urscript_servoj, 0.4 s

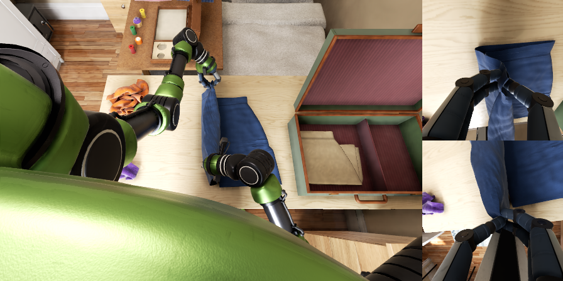R joints -51 -19 135 35 -77 127, 240 83 250, 11 23 -97, 26 -94 -20, 0, tips 0 12 138, 12 21 145, -12 21 145. L joints 13 31 57 46 -95 95, 626 253 140, -12 -13 -98, 24 -97 10, 0, tips 0 20 143, 12 6 143, -12 6 143. Torso joints 759. Base. Head 22 69. Camera 85 22 939, 33 13 -93, 37 -93 0
servoj([-0.8838, -0.3302, 2.3604, 0.6137, -1.3398, 2.2146]) # right
rq_move(255) # right
set_thumb([0.000, 0.012, 0.138]) # right
set_index([0.012, 0.021, 0.145]) # right
set_middle([-0.012, 0.021, 0.145]) # right
servoj([0.2290, 0.5482, 0.9974, 0.8020, -1.6583, 1.6561]) # left
rq_move(255) # left
set_thumb([0.000, 0.020, 0.143]) # left
set_index([0.012, 0.006, 0.143]) # left
set_middle([-0.012, 0.006, 0.143]) # left
set_torso([0.759])
set_base([0.000, 0.000, 0.0000])
set_head([0.3825, 1.2014])

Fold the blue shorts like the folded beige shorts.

servoj([-0.5947, -0.4122, 2.3758, 0.7970, -1.4504, 1.9725]) # right
set_thumb([0.000, 0.024, 0.129]) # right
set_index([0.012, 0.006, 0.139]) # right
set_middle([-0.012, 0.004, 0.139]) # right
servoj([0.1544, 0.5377, 1.0137, 0.7609, -1.5687, 1.7155]) # left
set_thumb([0.000, 0.000, 0.134]) # left
set_index([0.012, 0.021, 0.134]) # left
set_middle([-0.012, 0.021, 0.134]) # left
set_base([0.000, 0.000, -0.0002])
set_head([0.3808, 1.2007])
